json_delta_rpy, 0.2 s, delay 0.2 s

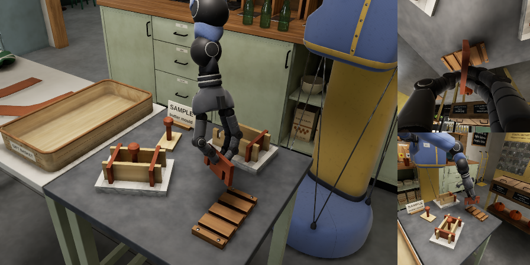R 923 127 965, 15 40 -91, -98 20 -7, 5, tips 0 -15 175, 15 13 177, -15 13 177. Camera 1431 639 1493, -55 -64 -54, -76 64 1

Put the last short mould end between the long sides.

{"arm": {"position": {"x": -27.4, "y": -22.5, "z": 1.8}, "rotation": {"roll": 0.6, "pitch": -1.1, "yaw": -8.0}, "grip": 0.00}}
